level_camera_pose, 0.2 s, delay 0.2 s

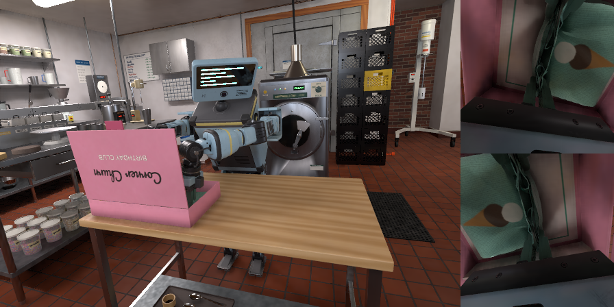R -289 403 927, 8 99 -8, -34 -5 -94, 8. L -177 403 887, -11 99 -2, 33 5 94, 7. Base. Camera 436, -2 24 97, 100 7 0
R428601482508599492466495406008 L456601472489599498533505594007 B500500500

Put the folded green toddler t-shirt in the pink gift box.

R428602483509599495467498406006 L456602473491600501533502594006
